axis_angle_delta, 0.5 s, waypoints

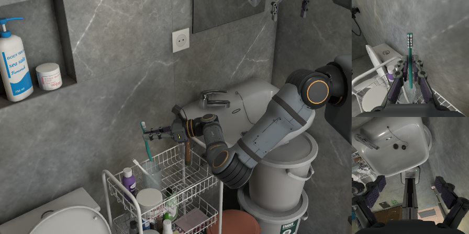R 607 13 1316, 0 0 -100, 0 -100 0, 106. L 436 609 1004, 34 91 -23, 94 -34 3, 10. Camera -830 784 1874, 83 -18 -53, -23 -97 -3

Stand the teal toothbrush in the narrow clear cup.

right position: 0.0 0.0 0.0
left position: -0.2 0.1 -4.5; rotation: 0.67 0.50 0.55 0.4; gripper: 0.0
